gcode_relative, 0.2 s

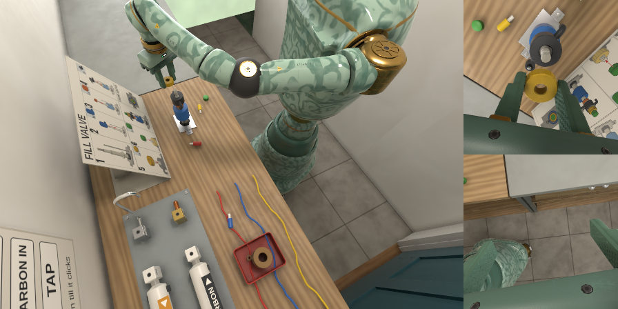R 305 -379 294, 42 10 -90, 30 -95 4, 110. L 577 7 215, 1 -1 -100, 77 63 0, 35. Base. Camera 497 585 725, -11 -46 -88, -97 22 1

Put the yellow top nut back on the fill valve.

T2 G91 G1 X-9.6 Y11.7 Z1.2 A0.0 B0.0 C0.5 S0.0
